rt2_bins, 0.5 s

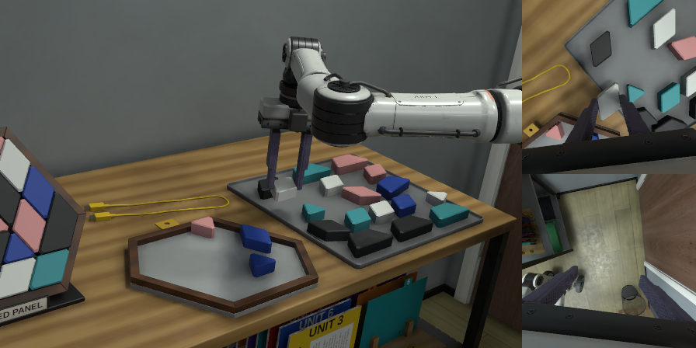R 483 -473 226, 0 0 -100, 0 -100 0, 128. L 426 470 81, 0 0 -100, -21 -98 0, 46. Base. Camera -821 1101 692, 83 -39 -39, -37 -92 11

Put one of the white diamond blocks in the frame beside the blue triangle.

0 128 128 128 128 128 128 0 51 168 128 128 128 128 184 128 128 128
